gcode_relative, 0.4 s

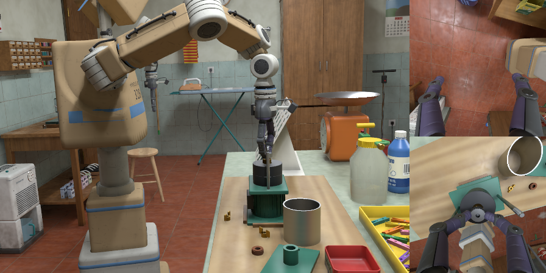R 445 -287 202, 0 0 -100, -57 -82 0, 22, tips 0 -19 145, 0 19 146. L 166 714 231, 0 0 -100, 0 -100 0, 126, tips 0 75 146, 0 -74 147. Base. Camera 117 -1365 470, 14 97 -19, 99 -15 -5

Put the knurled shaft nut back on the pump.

T1 G91 G1 X0.1 Y0.0 Z-0.6 A0.2 B-0.3 C-46.7 S6.7
T1 M100 (thumb) 0.0 5.2 -2.3
T1 M100 (index) 0.0 -7.7 -4.1
